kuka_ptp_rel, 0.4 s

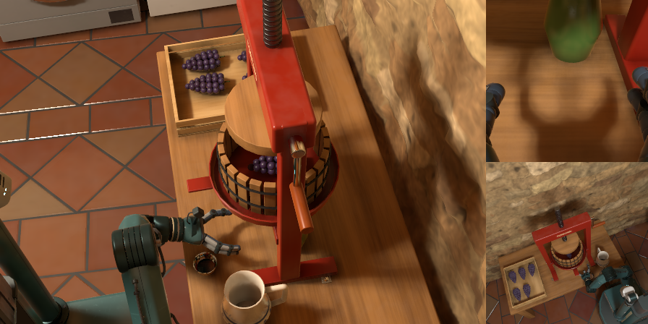R joints 10 -103 35 113 104 -77 53, 397 280 626, 95 -3 -32, -1 -100 8, 98, tips 0 -57 122, 10 56 123, -10 55 123. Torso joints 285. Camera 348 -553 2137, 6 56 -82, 98 -17 -4

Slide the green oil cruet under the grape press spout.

PTP_REL {A1 -3.25, A2 6.57, A3 11.46, A4 -8.94, A5 -3.55, A6 -10.45, A7 6.91}
GRIP(97.5)
